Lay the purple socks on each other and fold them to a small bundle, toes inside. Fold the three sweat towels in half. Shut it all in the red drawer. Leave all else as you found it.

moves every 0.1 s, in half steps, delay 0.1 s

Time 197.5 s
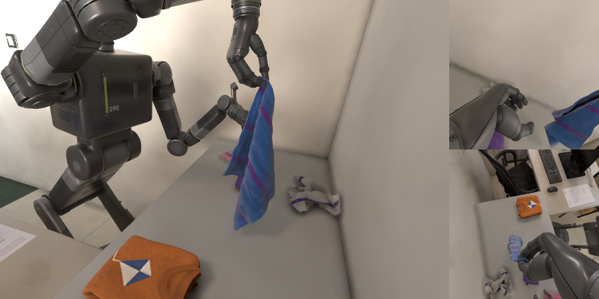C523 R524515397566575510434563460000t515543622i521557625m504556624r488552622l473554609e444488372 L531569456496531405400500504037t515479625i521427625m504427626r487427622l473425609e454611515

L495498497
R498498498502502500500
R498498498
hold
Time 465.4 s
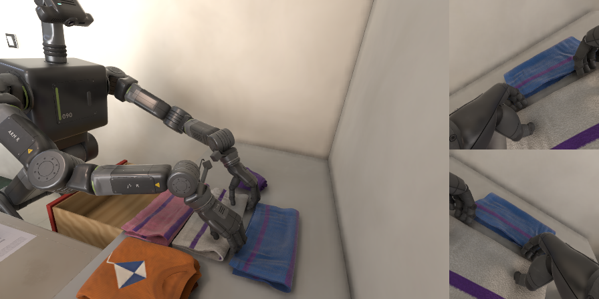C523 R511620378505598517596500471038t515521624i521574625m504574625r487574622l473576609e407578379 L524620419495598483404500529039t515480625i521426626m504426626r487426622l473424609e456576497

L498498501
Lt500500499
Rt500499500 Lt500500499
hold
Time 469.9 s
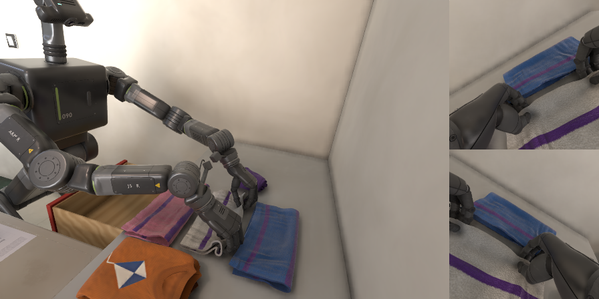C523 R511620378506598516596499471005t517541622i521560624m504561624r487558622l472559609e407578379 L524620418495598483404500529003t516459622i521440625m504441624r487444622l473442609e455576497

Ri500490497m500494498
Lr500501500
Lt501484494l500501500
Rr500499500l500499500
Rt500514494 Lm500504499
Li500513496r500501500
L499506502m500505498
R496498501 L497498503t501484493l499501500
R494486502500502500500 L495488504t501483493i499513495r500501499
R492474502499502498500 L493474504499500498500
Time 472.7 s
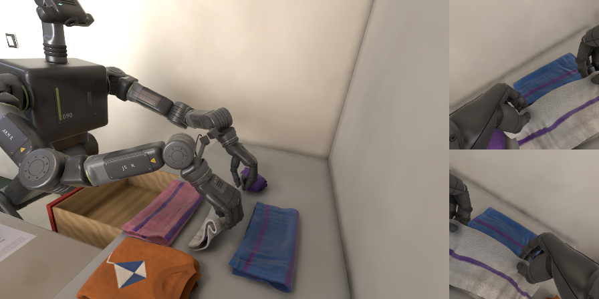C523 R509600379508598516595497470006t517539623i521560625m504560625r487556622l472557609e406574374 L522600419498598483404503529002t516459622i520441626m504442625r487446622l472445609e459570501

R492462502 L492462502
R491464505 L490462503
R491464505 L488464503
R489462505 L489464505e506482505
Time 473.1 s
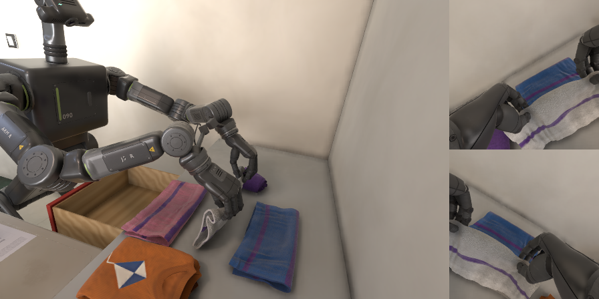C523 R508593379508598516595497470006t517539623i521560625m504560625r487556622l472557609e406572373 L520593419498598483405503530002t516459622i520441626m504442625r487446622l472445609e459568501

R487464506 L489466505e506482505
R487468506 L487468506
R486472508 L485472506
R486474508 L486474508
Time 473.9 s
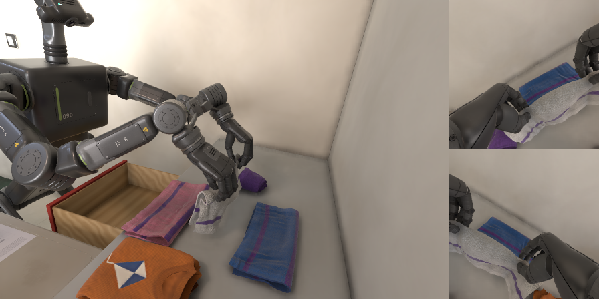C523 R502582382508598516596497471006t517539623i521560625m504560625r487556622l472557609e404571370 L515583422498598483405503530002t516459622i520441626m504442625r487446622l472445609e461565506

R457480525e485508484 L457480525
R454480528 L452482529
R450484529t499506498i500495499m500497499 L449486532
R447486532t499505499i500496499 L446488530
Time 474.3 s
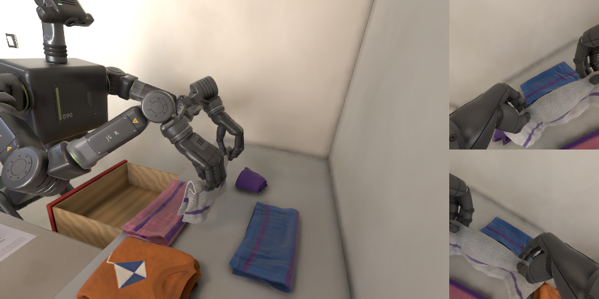C523 R494579387508598516595496471006t517539623i521560625m504560625r487556622l472557609e401574367 L506579427498598482405503530002t516459622i520441626m504442625r487446622l472445609e461567512

R446488530t499507497i500495498 L446488530
R446492528t500510497i500493498m500496499l500499500 L446492530e499506532
R444498531501500502500t500513495i500492497m500495498r500499500 L446496530e499506532
R441498532t499510497i500493498m500496499 L443498531
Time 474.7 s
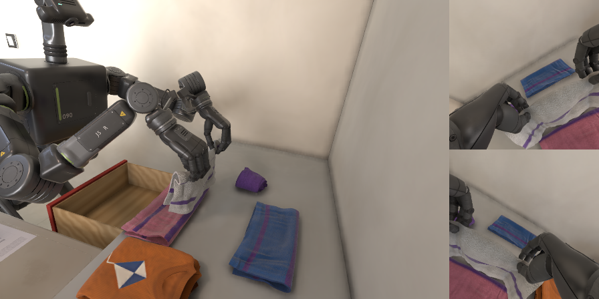C523 R483577393508598516595496470005t517539623i521560625m504559625r487556622l472557609e397577365 L496578433498598482405503530002t516459622i520441626m504442625r487446622l472445609e461569519

R439500535t499508497i499494498 L439500533
R435500536501500502500t499510497i499493498 L434502536
R446502528t499508497i499494498r500499499 L446502530502500501500
R469500515t500511496i500493497m501495498 L470500517
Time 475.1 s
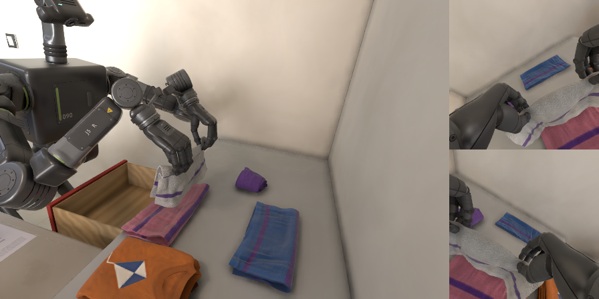C523 R471578400508598516595497470005t517539623i521560625m504559625r487555622l472557609e394581364 L484578440498598482405503530002t516459622i520441626m504442625r487446622l472445609e460572524

Rt500513495i500491497l500499500 L491498505501500502500
Rt499506498i500495499m500497499
hold
hold
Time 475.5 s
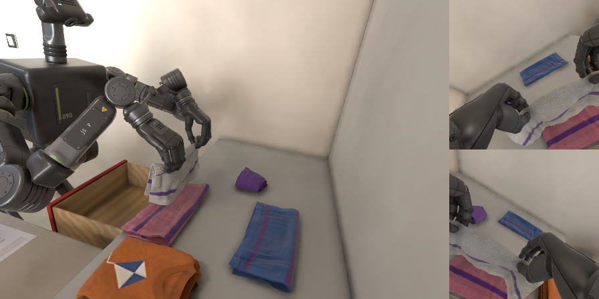C523 R469578401507598516595498470005t517539623i521560625m504559625r487555621l472556609e394582364 L482578441497598483405502530002t516459622i520441626m504442625r487446622l472445609e460572525

Rt499507498m500496499r500499500
hold
hold
R471500515501500502500i500494498 L473500514
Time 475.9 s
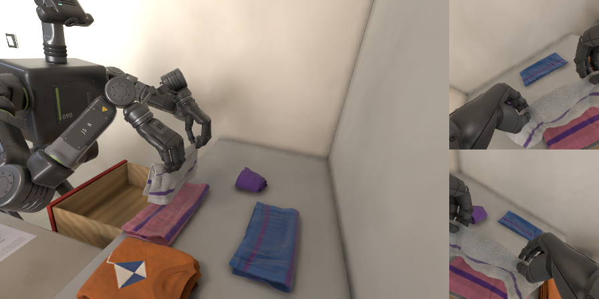C523 R469578401507598516595498470006t517539624i521559625m503559626r487554621l472556609e394582364 L481578441497598483405502530002t516459622i520441626m504442625r487446622l472445609e460572524

R446502528t499508497r500499500e485500486 L446502528501500502500e498494530
R432502537e476488469 L432504537e501478546
R432504537t499510497i499493498m501495498e476476461 L432504537e504464549
R439506533501500502500t500513496i499492498e480476466 L439506533e502466543
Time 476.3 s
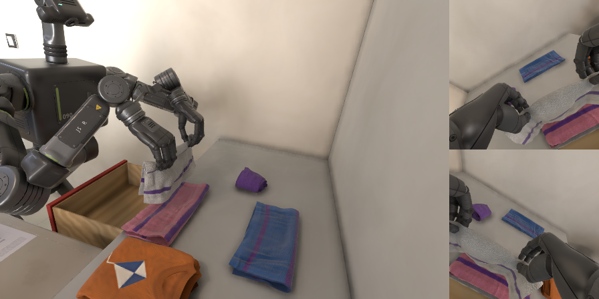C523 R459579406507598516595498470005t517539623i521559625m503559626r487554622l472556609e390580359 L472579446497598483405502530002t516459622i520441626m504442625r487446622l472445609e460569532

R446508528t500515495i499491497m501494498e484478473 L446508528501500504500e500470535
R455508524501498504500t500517493i500489496m500493497r501499500l500499500e487478477 L455508524e500472529
R461512522t499511496i500492497m500495498e487478479 L461510522e500474527
R466516518t499508497i500494498r500498500l500498500e487480479 L466516518e498490521
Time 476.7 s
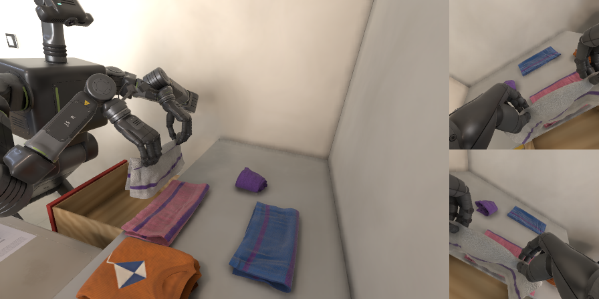C523 R449581412505599516596500471004t517539624i521559626m504558626r487553622l472555609e387576354 L462581452495598483404500530002t516459622i520441626m504442625r487446622l472445609e460563538

R470522517e484484482 L469524515e494506516
R471532515e484500488 L473534514
R475538514e482516495 L477538513
R480542510e481524499 L481542512
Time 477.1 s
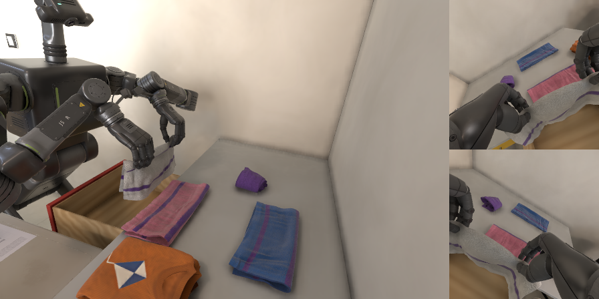C523 R443586415505599516596500471005t517539624i521559626m504558626r487552622l472553609e384575352 L456587455495598483405500530002t516459622i520441626m504442625r487446622l472445609e458566542

R484542509e481524499 L484542509
R489540505 L487538506
R493536504 L490536503
R494534502499500498500 L494532502499500498500
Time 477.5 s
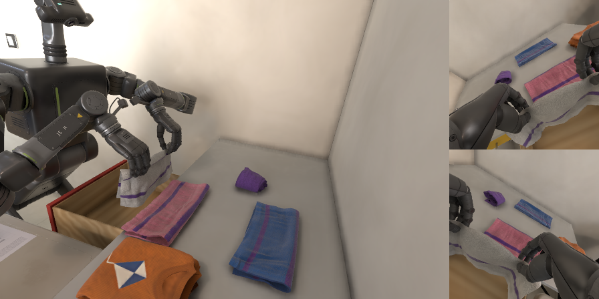C523 R441595416505599516596500471005t517539624i521559626m504558626r487552622l472553609e380580352 L453595456495598483405500530002t516459622i520441626m504442625r487446622l472445609e456570544

R496530501 L496532501
R496530501499500496500 L496528501499500496500
R496528501 L496528501
R494528502 L496528501
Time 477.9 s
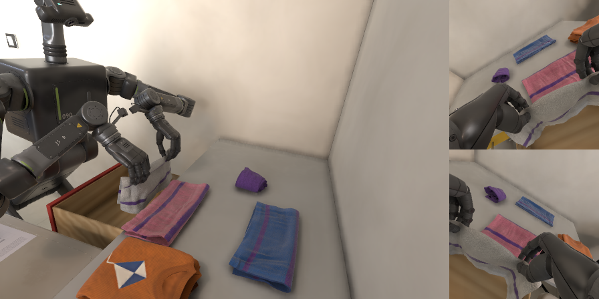C523 R441602417506599516596499471005t517539624i521559626m504558626r487552622l472553609e377583351 L453602457497598483405502530002t516459622i520441626m504442625r487446622l472445609e454574546

R496526501499500498500 L496526501499500498500
R496526501 L496526501
R498524501499500496500 L498524501499500496500
R498524501 L498524501
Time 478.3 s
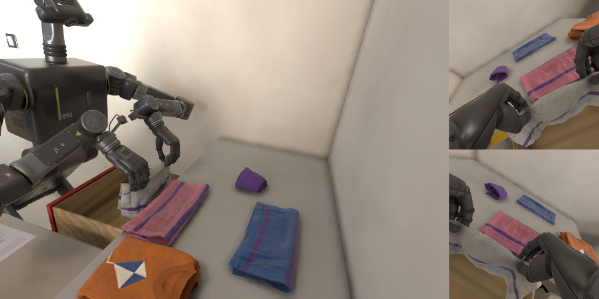C523 R440607417507598516596497471005t517539624i521559626m504558626r487552622l472553609e374586352 L452607457498598483405503530002t516459622i520441626m504442625r487446622l472445609e452577547

R498522499e485518505 L498522501
R498520501499500498500 L498520501499500498500
R498518501 L498518501
R498518501 L498518501499500498500
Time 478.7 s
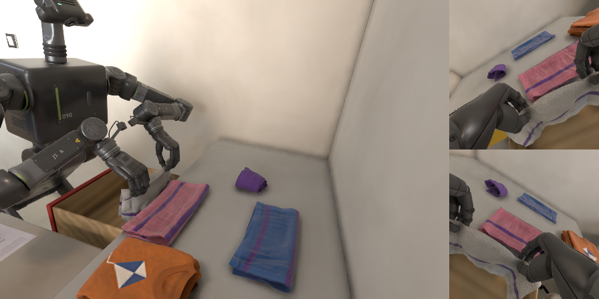C523 R440612417509598515596496471005t517539624i521559626m504558626r487552622l472553609e371589352 L452612457499598482405505530002t516459622i520440626m504442625r487446622l472445609e451579548

R498516499499502498500 L498516501
L498510501
R498502501 Le502494501
hold
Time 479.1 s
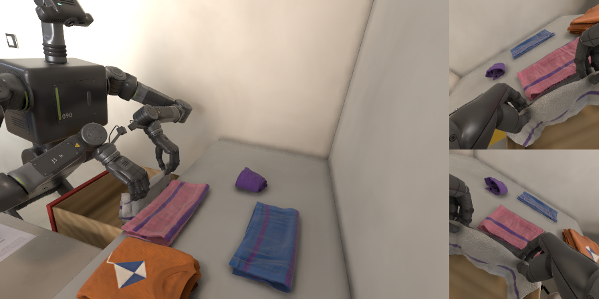C523 R440615417510598515595495470005t517539624i521559626m504558626r487552622l472553609e370590352 L452615457500598482405505530002t516459622i520440626m504442625r487446622l472445609e450580548

hold
hold
hold
hold
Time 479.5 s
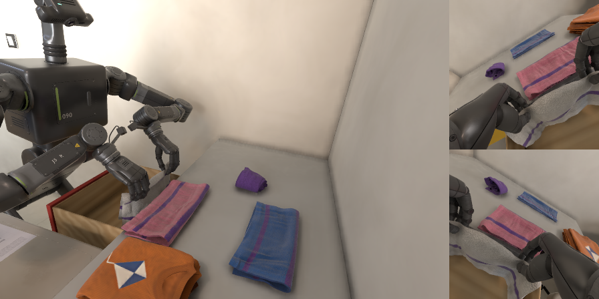C523 R440615417510598515595495470005t517539624i521559626m504558626r487552622l472553609e370590353 L452615457500598482405505530002t516459622i520440626m504442625r487446622l472445609e450579548

L500496500
hold
hold
hold
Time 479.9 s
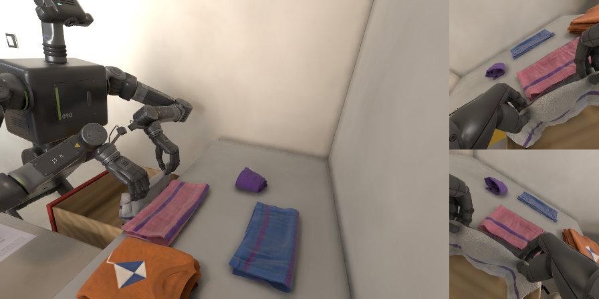C523 R440615417510598515595495470005t517539624i521559626m504558626r487552622l472553609e370590353 L452615457500598482405505530002t516459622i520440626m504442625r487446622l472445609e450579548

hold
hold
hold
hold
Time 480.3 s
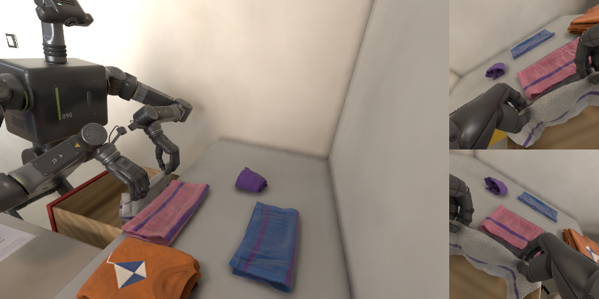C523 R440615417510598515595495470005t517539624i521559626m504558626r487552622l472553609e370590353 L452615457500598482405505530002t516459622i520440626m504442625r487446622l472445609e450579548

hold
hold
hold
hold
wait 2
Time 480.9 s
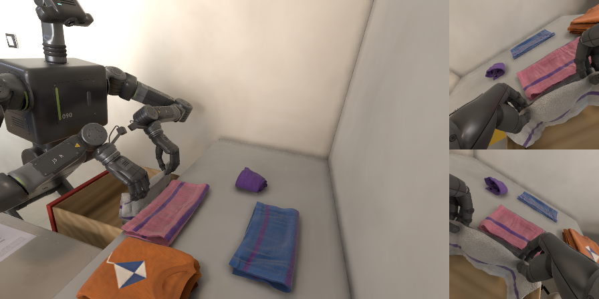C523 R440615417510598515595495470005t517539624i521559626m504558626r487552622l472553609e370590353 L452615457500598482405505530002t516459622i520440626m504442625r487446622l472445609e450579548

hold
hold
R496500501 L496500499
R492502502501500502500 L492502500501500502500
R488506503 L490504503
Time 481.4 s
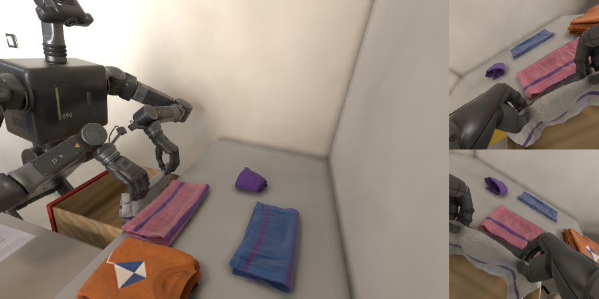C523 R440615417509598515595495470005t517539624i521559626m504558626r487552622l472553609e370590353 L452615457499598482405505530002t516459622i520440626m504442625r487446622l472445609e450579548

R488506503501500504500 L488504503501500504500
R488506503 L488504503
R488504503501498504500 L488506503503500503500
R487506504501498504500 L487508506503500503500
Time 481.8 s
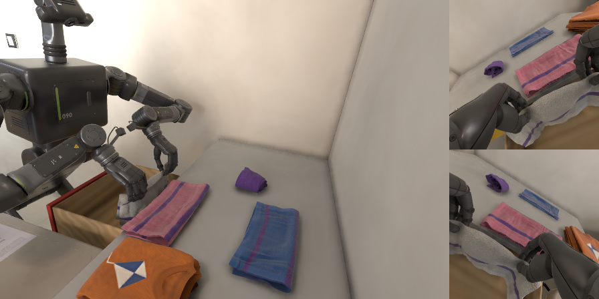C523 R437617418507599516595498470005t517539624i521559626m504558626r487552622l472553609e369591353 L450617457497599483405502530002t516459622i520441626m504442625r487446622l472445609e450580548

R487506506501500504500 L485508505503500503500
R485508506501500504500 L485508505501500504500
R485510506499500504500 L485508505501500504500
R483510505499500504500 L483510507502500506500
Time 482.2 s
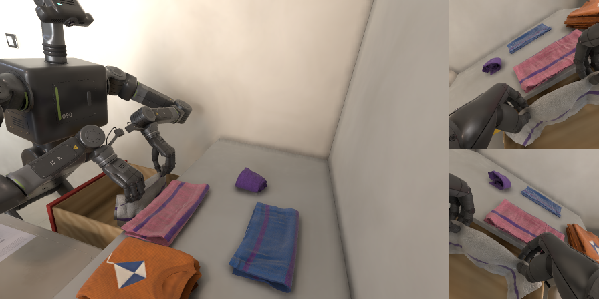C523 R435619419504599516596501471005t517539624i521559626m504558626r487552622l472553609e368592353 L447619458495599485405499530002t516459622i520441626m504442625r487446622l472445609e449581548

R483510505502500506500 L483510505504500505500
R481512506502500506500 L481512506504500505500t502483493
R481512506502500506500 L481512506
R479514506 L479514506501500504500
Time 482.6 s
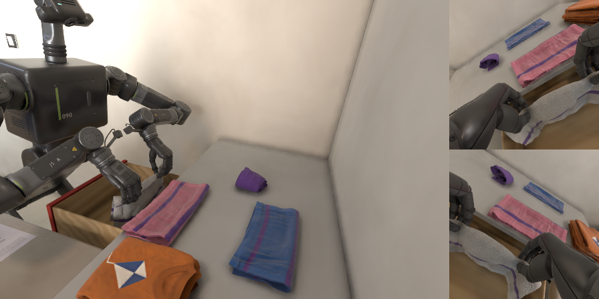C523 R431621420500599517595505471005t517538624i521559625m504558626r487552622l472553609e367593353 L444621459491599486405496530002t516459623i520441626m504442625r487446622l472445609e449583548

R477516507 L477514507r500501500
R474518510501500502500 L473518508501500502500
R469520509 L469520509501500502500
R469520509501500504500 L469520509
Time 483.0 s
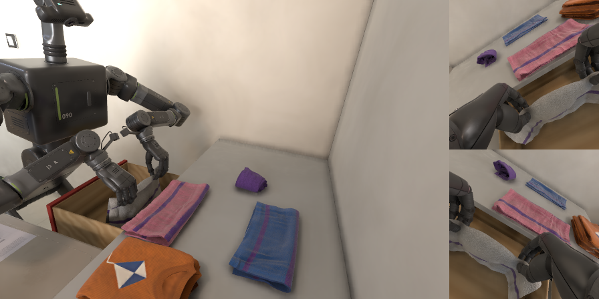C523 R426625421499598517595506471005t517538624i521559625m504558626r487552622l472553609e364595354 L438625461490599487405494530002t516459623i520441626m504442625r487447622l472445609e447586549

R471520508 L471520508501500502500
R475520507 L475520507501500504500
R481520506501500502500e489504499 L479520506e494506502
R488518503 L488518503500500500500
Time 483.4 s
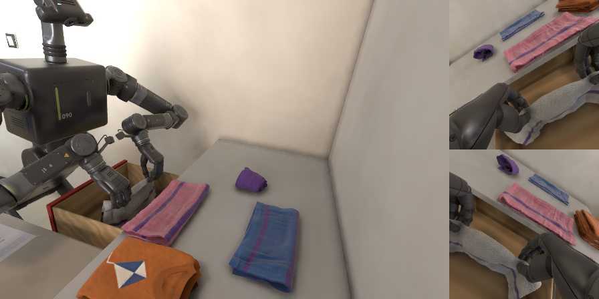C523 R421629423497598518595508471005t517538624i521559625m504558625r487552622l472553609e360597354 L433629463488598487405492530002t516459623i520441626m504442625r487447622l472445609e445588549

R496516501499500498500 L496516501
R502514499498500494500 L504514499499500496500
R506512498498500494500 L506512498498500494500
L506506498
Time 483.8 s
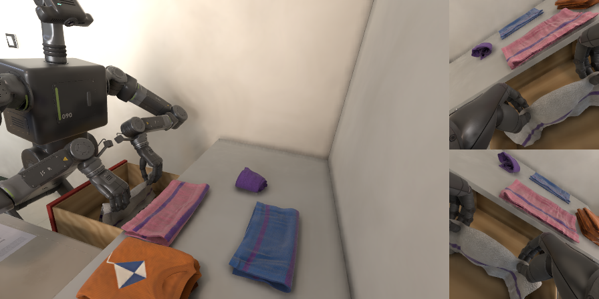C523 R421633423500599517595505471005t517538624i521559625m504558625r487552622l472553609e359598354 L434633462490599487405494530002t516459623i520441626m504442625r487447622l472445609e444589550

hold
R500500500
hold
hold
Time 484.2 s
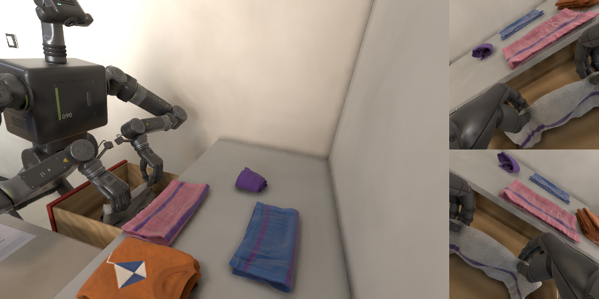C523 R421633423500599517595505471005t517538624i521559625m504558625r487552622l472553609e358598354 L434633462491599486405495530002t516459623i520441626m504442625r487447622l472445609e444590550

hold
hold
R501500498
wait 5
R506502498499500496500 L506504498499500496500
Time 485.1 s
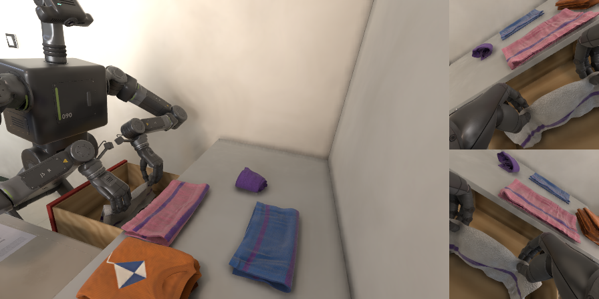C523 R422633422500599517595505471005t517538624i521559625m504558625r487552622l472553609e358598354 L434633462491599486405495530002t516459623i520441626m504442625r487447622l472445609e444590550

R512508497498500494500 L512508497498500494500
R517510495496500493500 L517510495498500492500
R519510494498500492500 L519510494498500492500
R519510494498500492500 L519510494498500492500
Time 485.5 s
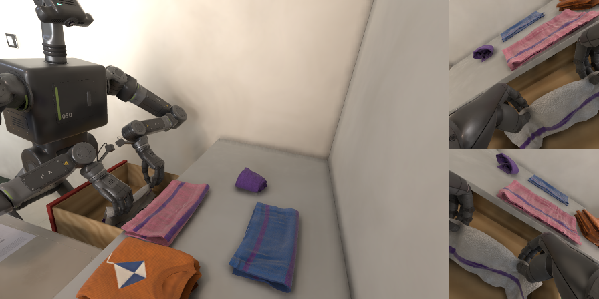C523 R425635422505599515596500471005t517538624i521559625m504558626r487552622l472553609e358598354 L437635461495599485405500530002t516459623i520441626m504442625r487447622l472445609e443590550

R519510494498500494500 L519510494498500494500
R517510495498500494500 L517510495498500494500
R515510495498500492500 L515510495498500494500
R513512496498500492500 L513512496498500492500m501505498
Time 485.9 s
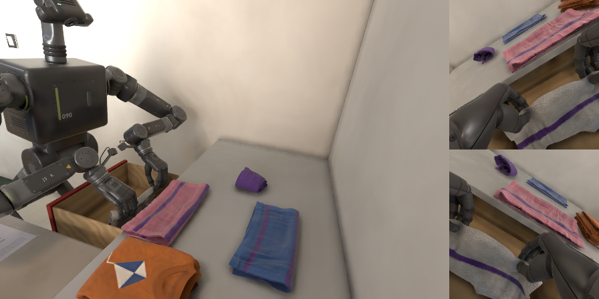C523 R429637420509599514595496471005t517539624i521559626m504558626r487552622l472553609e357599355 L441637460499599484405504530002t516458623i520440626m504442625r487447622l472445609e443590551

R512512497498500494500 L513512496498500492500
R512510497498500494500 L512510497498500494500
R510510497498500494500 L512510497498500494500
R510510497498500494500 L510510497498500494500
